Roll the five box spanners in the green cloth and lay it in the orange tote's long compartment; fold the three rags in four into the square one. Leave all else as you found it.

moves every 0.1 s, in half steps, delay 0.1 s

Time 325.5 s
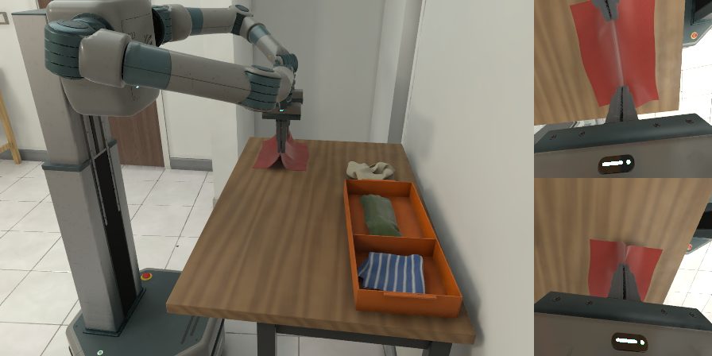C527 R510640584501600505401500512002e492563497 L515640621500600494401501513002e467543689

R517416442499500496500e517444449 L520416444e535466475
R517420434 L520420436501502496500
R515428426497502497500 L517428426
R513436419 L516436420501502496500
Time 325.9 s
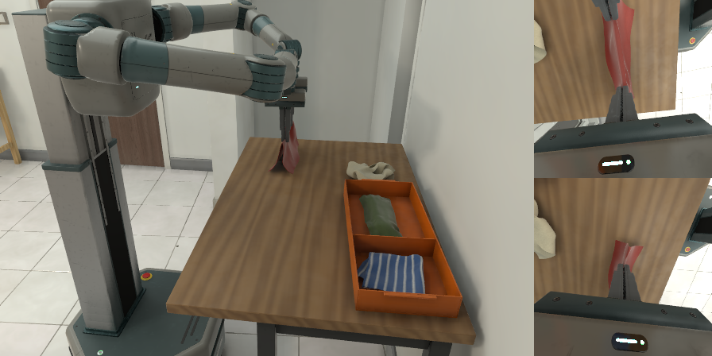C527 R513628574503600505401502513002e494555487 L518628612502600494401502513002e473538685

R511450409498502499500 L514450410
R510464403 L510464405
R508478397500500498500 L509476399500500498500e568484430
R508488395 L508486397500500498500
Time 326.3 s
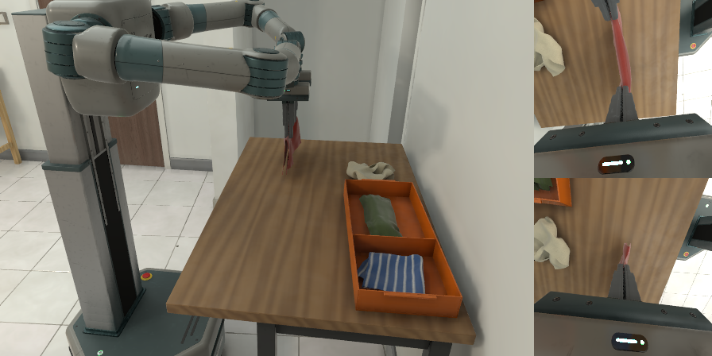C527 R515622560504600504401503513002e494551474 L520621598503600495401503514002e482536676

R505492394500500498500 L506492396
R504496394 L506496396500500498500
R504496394 L504498396
R504496394498500499500 L506498396499500496500
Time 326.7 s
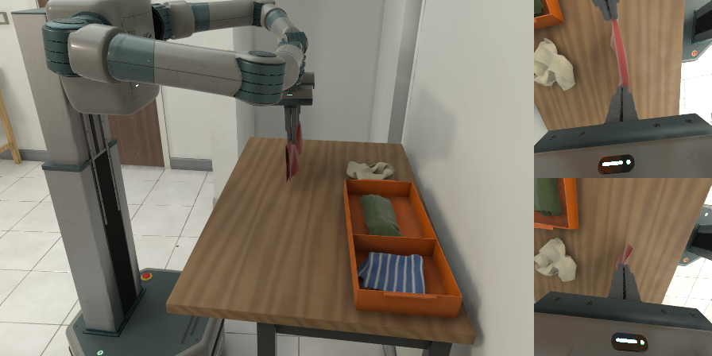C527 R516621544505600505401504513002e492550458 L522620581503600494401504514002e492535664

R504498394 L504498394e555502411
R505498394e472492410 L505498394e552498409
R505498394e468492409 L504498394
R505496394e464490410 L506498396500500498500
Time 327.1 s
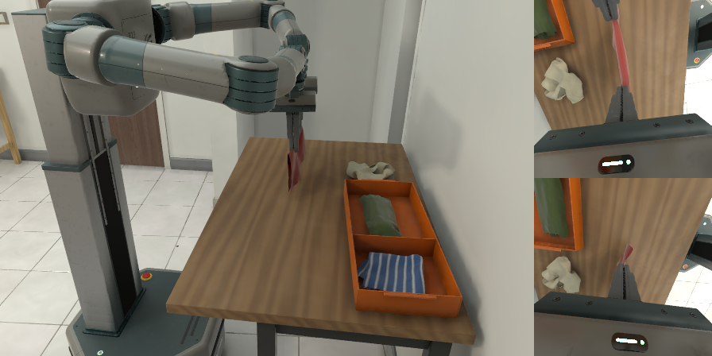C527 R518621528506600504401505513002e487549444 L523620565504600494401505514002e500534650

R504496394500500498500e461496413 L504498396
R504498394e460494419 L506498396
R504498394 L504498396500500498500
R504498394 L506498396
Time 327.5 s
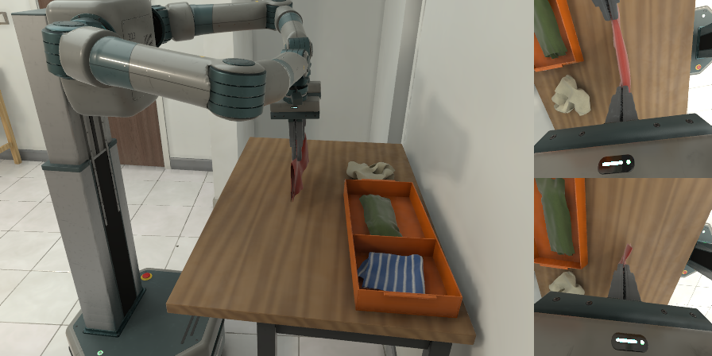C527 R519620512507600504401506513002e481548430 L524620549505600494401506513002e506534635

R504496394 L504498396
R505496394498500499500 L504498396499500496500
R506496396 L504498396
R504498396 L506498398
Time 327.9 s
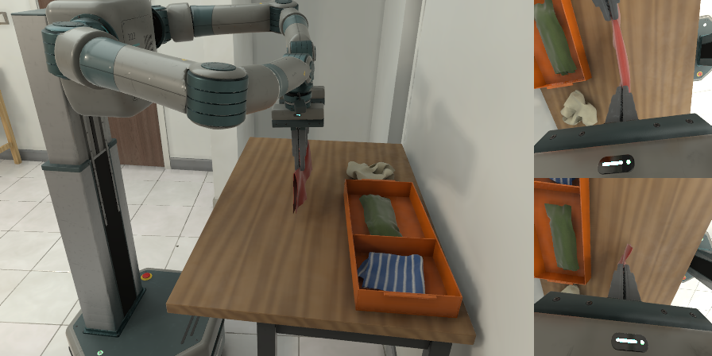C527 R520620495507600504401506513002e473547418 L525620532506600494401507513002e510535619

R504498396500500498500 L506498398
R504498396 L506498398500500498500
R504498396e445492441 L504498398e503504392
R502498397498500499500 L504500398
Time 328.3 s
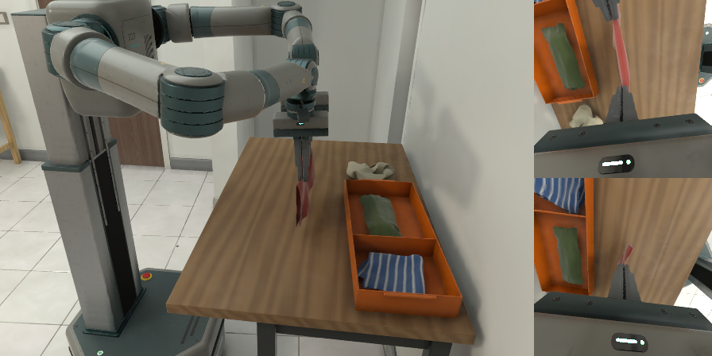C527 R521620479508600504401507513002e464547408 L526620516506600494401507513002e512536604

R502498397 L503502399499500496500
R498500398497500497500 L501502399
R498502398 L497504400499500496500
R494504399 L495506400
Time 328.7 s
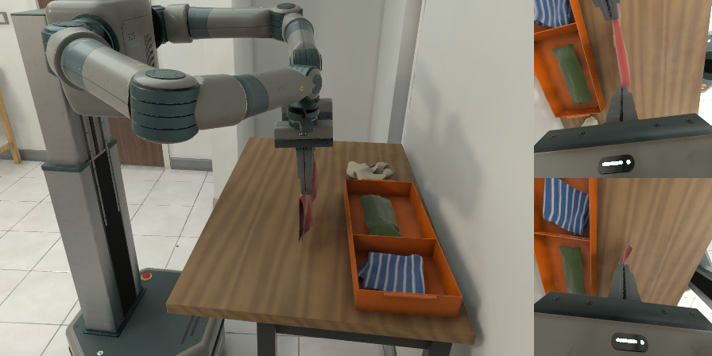C527 R521620463509600504401508513002e455546400 L526620500507600494401508513002e511537587

R492506397 L492508399
R490506399500502498500 L493508401499500496500
R491508403e448496465 L492508405
R492506414 L494508413
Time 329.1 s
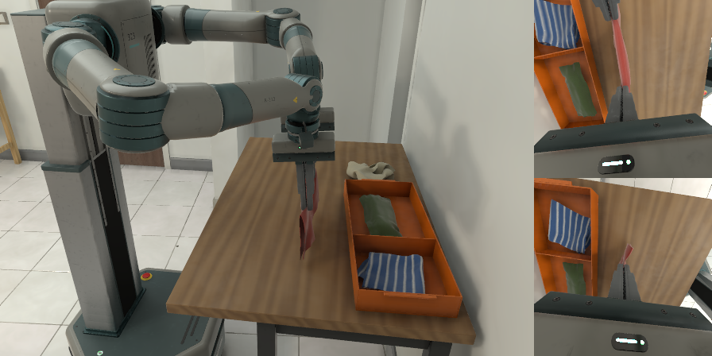C527 R520622447509599504401509513002e445547393 L525621484508599494401509513002e507539571

R493504428498500499500 L493506430
R495502446 L496504448
R496500466 L497502470
R496500484 L499502486
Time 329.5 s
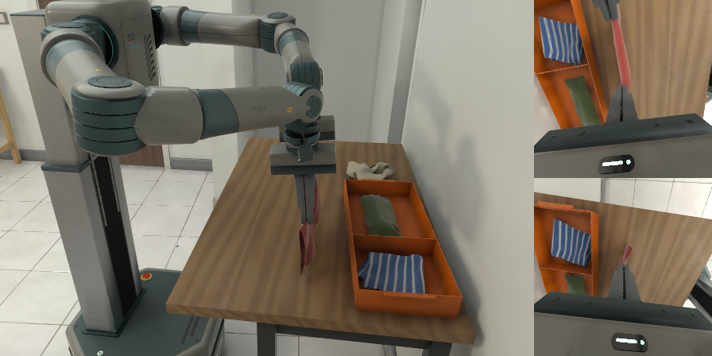C527 R519623436510599504401509513002e440546390 L524622474509599494401509513002e504541561

hold
hold
hold
hold
hold
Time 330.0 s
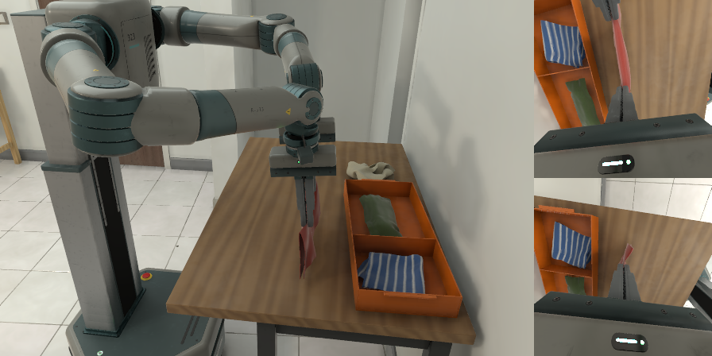C527 R519623436510599503401509513002e440546390 L524623473509599493401510514002e503541561

R492502502501500496500 L495502503499500496500
R488506503501500494500 L489508505501500494500
R481514505500500492500 L481516507500500492500
R475520506500500490500 L475522508500500492500
R465524506498500490500 L467526508500500490500
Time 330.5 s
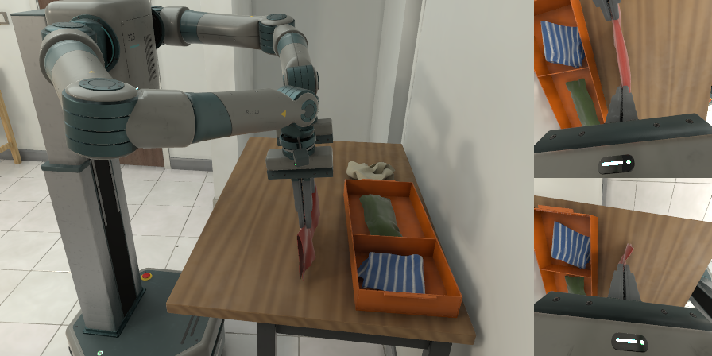C527 R518624436513599504402512513002e437547388 L523624473512599493402513514002e504542561

R459526508497500488500 L459526510498500490500
R453524509497500488500 L453524511500500490500
R451522510499500488500 L449522512500500490500
R448520508500500490500 L449520510500500490500
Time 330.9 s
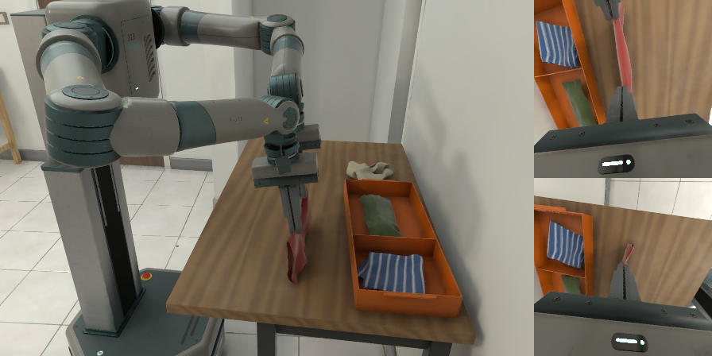C527 R512629437519598502403519513002e430549385 L517629474517598492403518513002e504542562

R448520508500500490500 L449520510498500490500
R450520508498500490500 L451522510497500488500
R451524510497500488500 L451524510499500488500
R453526509497500488500 L453528509499500488500
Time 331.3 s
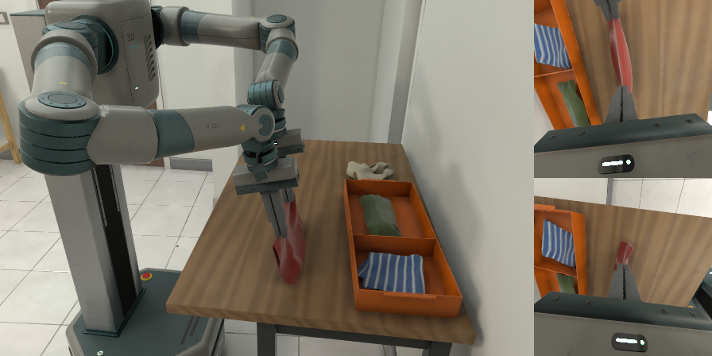C527 R504632438524597502404524513002e423551383 L509632475523597491404524513002e504543562

R454530507499500488500 L455530509499500488500
R458530506499500488500 L459532508499500488500
R458532506499500488500 L459532508499500488500
R459532508497500486500 L459532508499500488500
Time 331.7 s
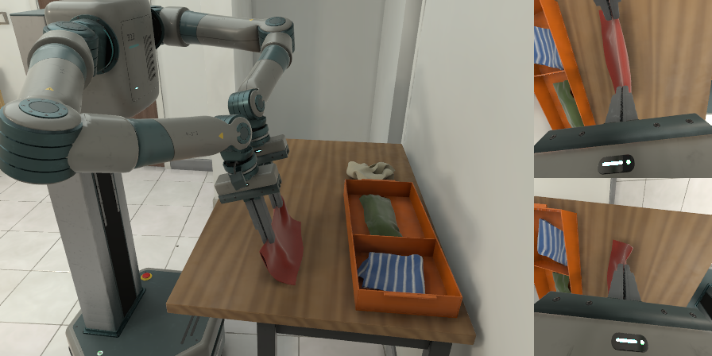C527 R497637439531595502406530513002e416553381 L503637476529595491406530513002e503545560

R459534508497500486500 L459532510499500488500e488516476
R461532507497500486500 L461534509499500486500e488514476
R461532507497500488500 L461532509499500486500
R459532508499500488500 L461534507499500486500
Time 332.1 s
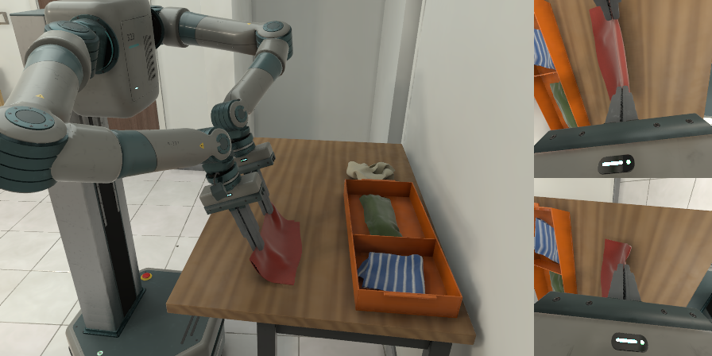C527 R491643440537593500408537512002e411555380 L497643477536593490408537513002e501547556

R460532505499500486500 L461532507499500486500
R460532505499500486500 L459532508497500486500e486546483
R460532505497500486500 L459532510499500486500e485560487
R461530507497500488500 L463530509497500488500e483564488
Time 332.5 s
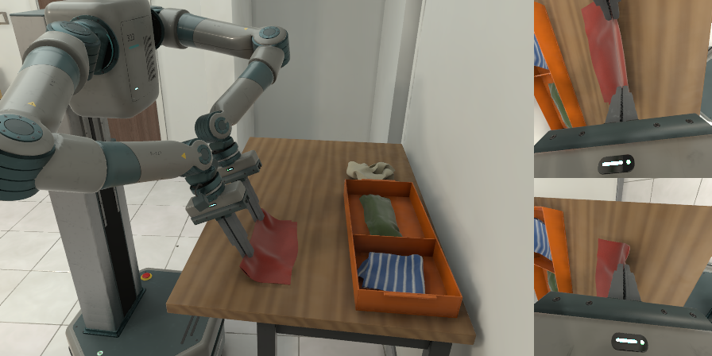C527 R486648440544590500411544512002e406558379 L491648478542590489411544513002e499553553

R465526506497500488500 L467528508499500488500e484566494
R470522505498500490500 L473522507500500490500e484560494
R476516504498500492500 L477516506500500492500e487552499
L484508504
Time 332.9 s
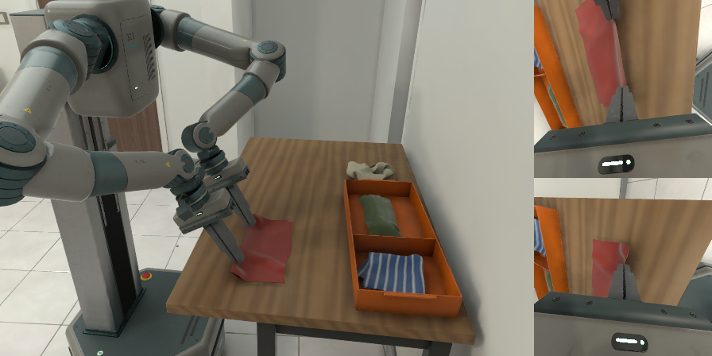C527 R480652441549587499414549512002e402560379 L486653479548587488414549512002e497562552

hold
hold
hold
hold
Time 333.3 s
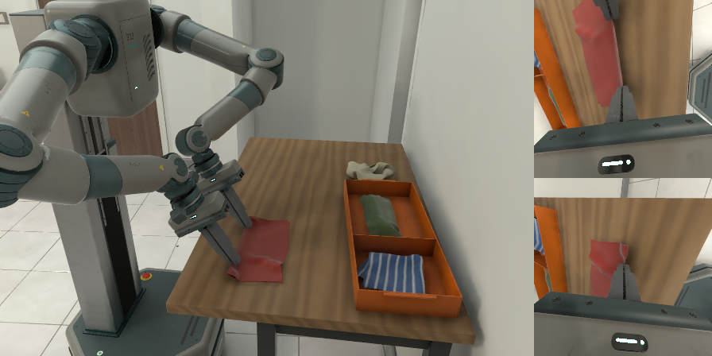C527 R479653441550586499414550511002e402560379 L484654479549586488414550512002e496565552

hold
hold
R498498500500502498512 L499498502500498500512
hold
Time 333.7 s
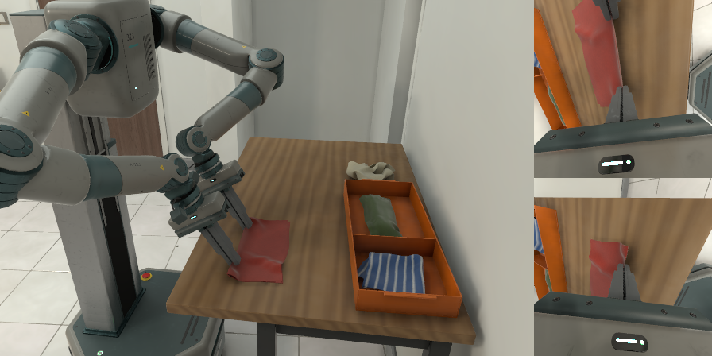C527 R479653441550586499414550512014e402560379 L484654479549586488414550512002e496565552

hold
R499498502500500500500
hold
hold
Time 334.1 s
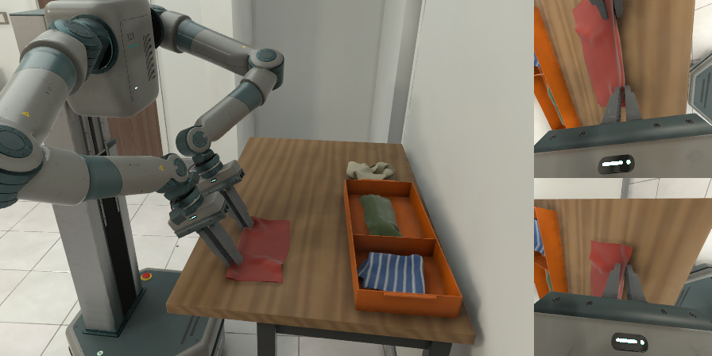C527 R479653441551586498415551512014e401560379 L484654479549586488414550512014e496565552

R497496503 L499496502
R493490504 L493490504
R486482503 L487480505
R479468505 L477466506
R472458505500502502506 L473456508498498500506
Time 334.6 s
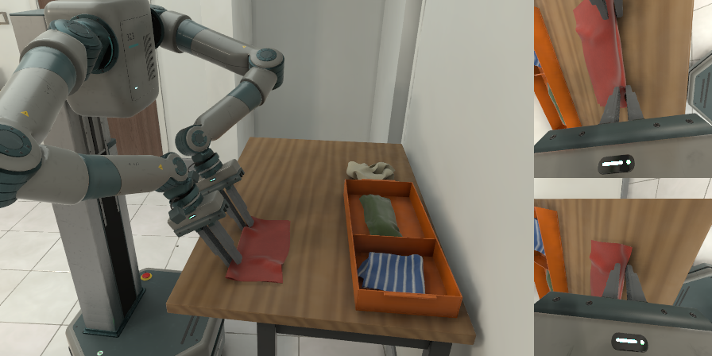C527 R478652441551586498415550512014e400559379 L484652479549586488414550512014e496564552

R478454503501502506500 L482450512494490508500
R488456501505504511503 L496448519487482513509
R499460496508506515500 L511450522484474520500
R503462495510506516504 L516452525483470523505
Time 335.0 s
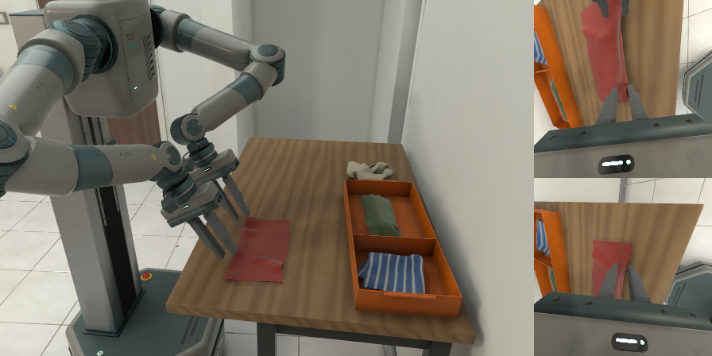C527 R475646441548588499413547514023e398555378 L481645481546588488412547505023e499561556

R504464493510508516500 L519458520483466525500
R505466495510510516504 L518464516483462525504
R505470495510512516500 L519474510485460522500
R505474497510514516504 L520484506487458522503
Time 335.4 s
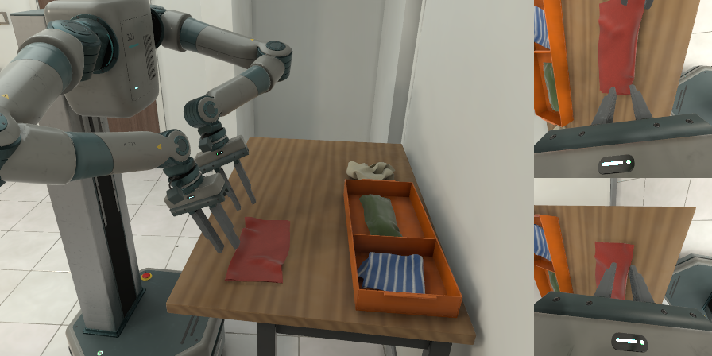C527 R476641440540592502410539520031e398552377 L484638483536592487407534484032e503562565

R508478498510516516500 L521490501488458519500
R506484499510518514504 L522494499488456519504
R506488501507520513500 L520494497490456517500
R506492501507522513504 L520494497490456517504
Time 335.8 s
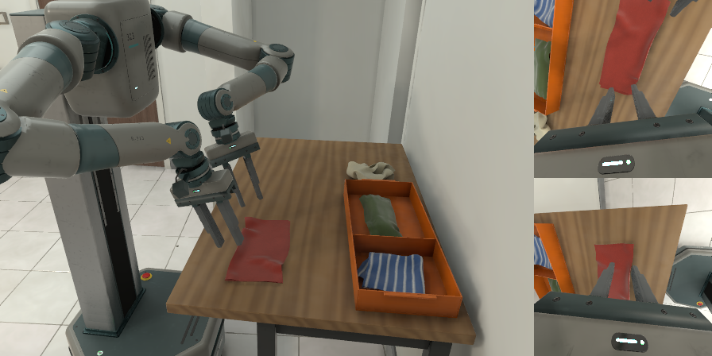C527 R477638439532595504409530530039e400551377 L488637483529595488411522461039e503565569

R506492501507522511500e526498504 L520494497492456516500
R506494501507524511504e523498503 L522496497492456518504
R506494501507522511500 L522496497492456518500
R506494501507522511503 L520496497494456518504
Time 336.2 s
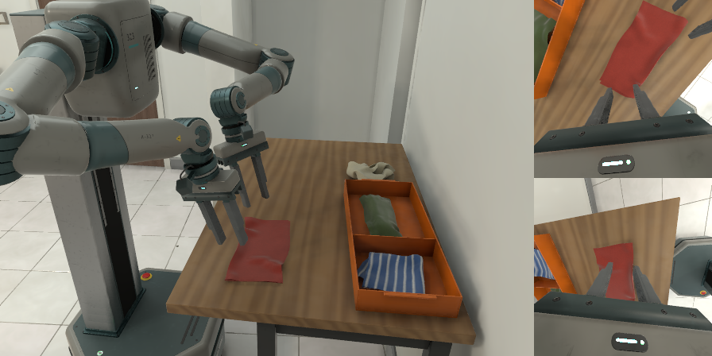C527 R479637439527596504412523542047e403551378 L491637483522597490421512440047e503568570

R507494502507522511500 L520494497494456516500
R507494502505522511504 L520496497495454515504
R506494501505524511500 L520494499495454515500
R506494501505524511504 L520494499498454517503
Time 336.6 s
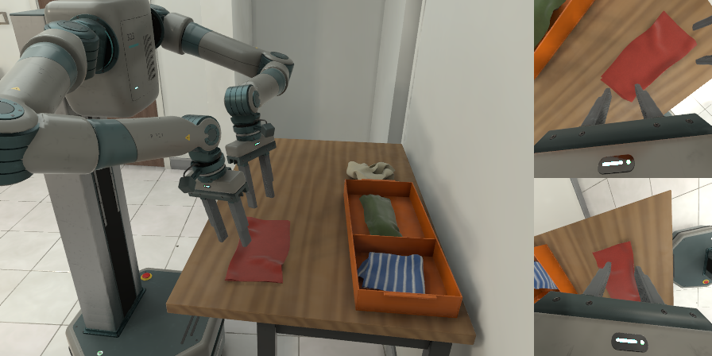C527 R480636439521598504417516553054e407551378 L495636482515599492437503422055e502571571

R506494501505524511500 L520494497498454517500
R506494501505522511504 L520496497498454517504
R506494501505522511500 L520496497499456515500
R505494503503522512504 L522496497499456515504
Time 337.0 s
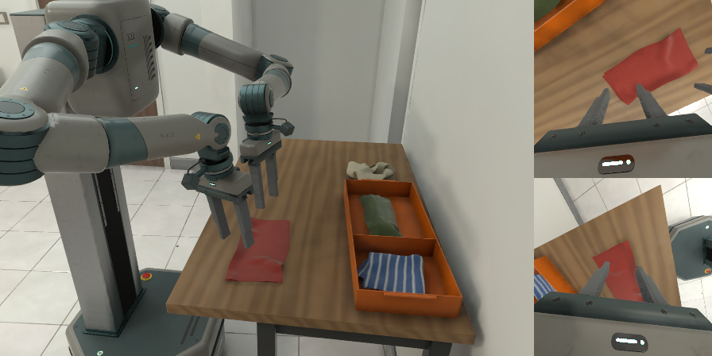C527 R481636439516599505423509564062e410551379 L498636481507600494458497409062e501572570

R507494502503522512500 L522494497501456514500
R507496502502522510500 L520494497501456514500
R504496501502516508500 L514496499500468510500
hold
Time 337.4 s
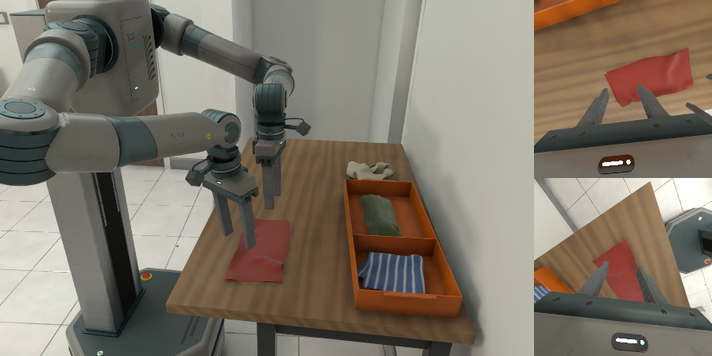C527 R482635439510599505431503572066e413552380 L502635480501600495481495402066e501573569

hold
L499498502500498500500
hold
hold
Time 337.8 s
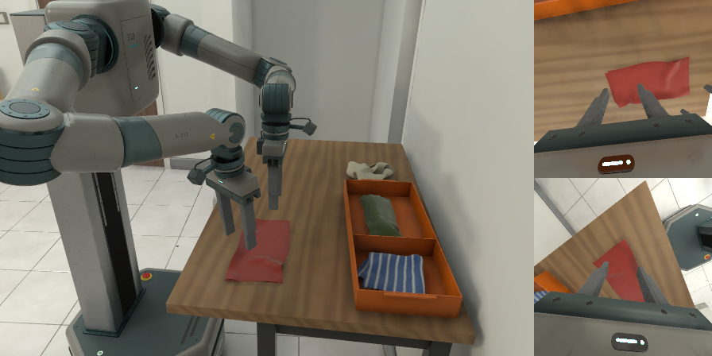C527 R483635439509599505433502574066e414552380 L502635480499600495487495401066e500573569

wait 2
R499498504 L499498504
L499498506
hold
R499498504
hold
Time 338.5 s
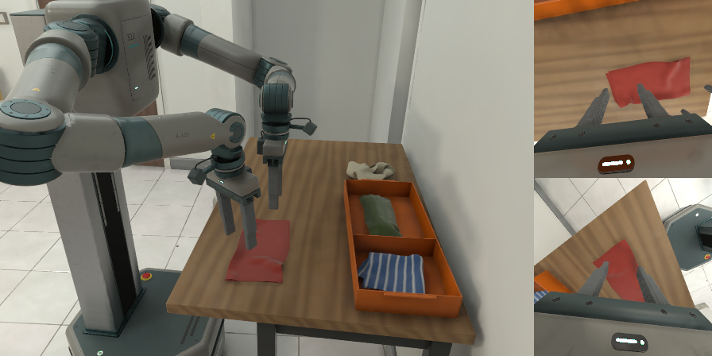C527 R483635439509599505433502574066e414552380 L502635481499600495487495401066e501574569

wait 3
L497496505
R499498504 L498496507 B500498500
R498498509 L498496509 B500497500
R498498511 L498498511 B500496500
R497498515 L499498513 B501495500
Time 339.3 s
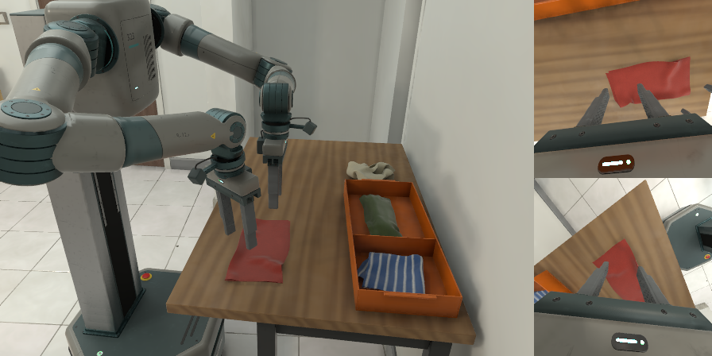C527 R483635439509599505433502574066e414552379 L502635481499600495487495401066e501574569

R498496519e515500505 L498498519 B501493500
R499498523e517498504 L499498521 B501492500
R499498523 L499498523 B501491500
R500498527 L498498525 B501491500
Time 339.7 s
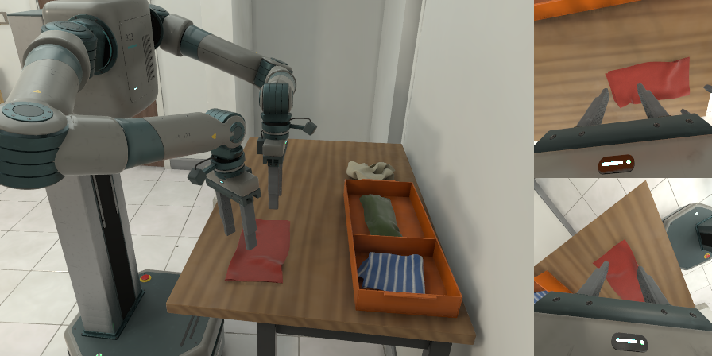C527 R483635438509599505433502574066e416552377 L502635480499600495487495401066e501574568

R501498529 L499498529 B501490500
R502498533 L500498533 B501488500
R500498535 L500498535 B501487500
R500498535 L500498535 B501487501
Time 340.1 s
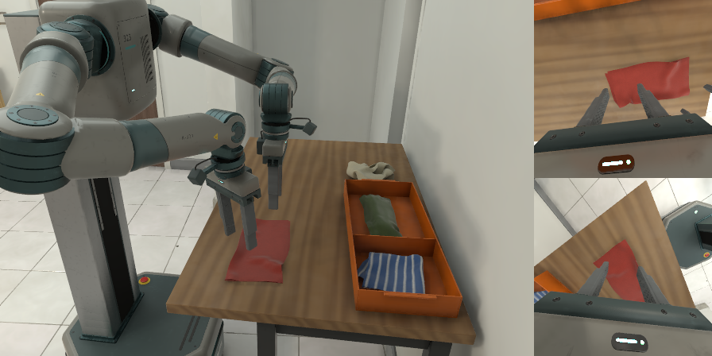C527 R483635438509599505433502574066e420553373 L502635480499600495486495401066e502574568

R499498537 L501498537 B501486500
R500496541 L500498541 B501485500
R500498543 L500498543 B501484500
R500498543 L498498544 B502484501
